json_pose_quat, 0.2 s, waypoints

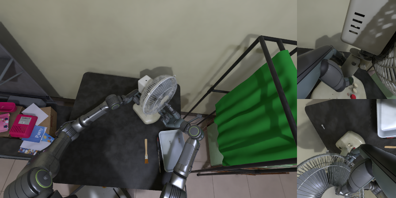R 757 241 230, -6 99 14, -2 14 -99, 96, tips 18 -1 149, 28 113 150, 7 112 149, -12 49 73, -25 47 66. L 750 371 115, 51 -71 -49, -81 -58 -1, 35, tips 19 -30 147, 28 -80 150, 8 -84 149, -12 -51 67, -26 -50 61. Camera 347 78 1097, 38 27 -88, 75 -65 12
{"right": {"position": [0.757, 0.241, 0.230], "rotation": [0.754, -0.656, -0.017, 0.026], "gripper": 0.096, "thumb": [0.018, -0.001, 0.149], "index": [0.028, 0.113, 0.150], "middle": [0.007, 0.112, 0.149], "ring": [-0.012, 0.049, 0.073], "little": [-0.025, 0.047, 0.066]}, "left": {"position": [0.750, 0.371, 0.115], "rotation": [0.227, 0.766, -0.397, 0.451], "gripper": 0.035, "thumb": [0.019, -0.030, 0.147], "index": [0.028, -0.080, 0.150], "middle": [0.008, -0.084, 0.149], "ring": [-0.012, -0.051, 0.067], "little": [-0.026, -0.050, 0.061]}}

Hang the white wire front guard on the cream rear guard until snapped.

{"right": {"position": [0.757, 0.242, 0.230], "rotation": [0.755, -0.655, -0.017, 0.026], "gripper": 0.098, "index": [0.028, 0.114, 0.150], "middle": [0.007, 0.113, 0.149], "ring": [-0.012, 0.048, 0.075], "little": [-0.025, 0.047, 0.068]}, "left": {"position": [0.751, 0.371, 0.116], "rotation": [0.230, 0.766, -0.396, 0.451], "gripper": 0.020, "thumb": [0.024, -0.073, 0.129], "index": [0.025, -0.061, 0.143], "middle": [0.006, -0.061, 0.140], "ring": [-0.012, -0.051, 0.066]}}
